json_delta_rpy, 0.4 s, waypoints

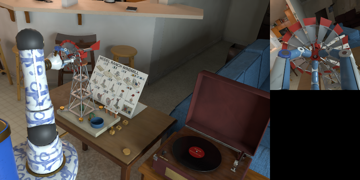R 541 202 427, 98 -21 -3, -15 -59 -79, 22, tips 0 -19 132, 17 9 132, -16 9 132. Base. Camera -540 -582 1009, 81 29 -51, 39 -92 8

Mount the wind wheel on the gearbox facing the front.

{"arm": {"position": {"x": 6.3, "y": -1.4, "z": -0.4}, "rotation": {"roll": 0.1, "pitch": 0.5, "yaw": -0.5}, "grip": 0.05, "thumb": {"thumb_x": 0.0, "thumb_y": 5.9, "thumb_z": -3.7}, "index": {"index_x": -9.8, "index_y": -5.1, "index_z": -5.8}, "middle": {"middle_x": 10.0, "middle_y": -5.0, "middle_z": -6.9}}, "base": {"forward": -0.1, "left": -0.1, "turn_left": 0.0}}
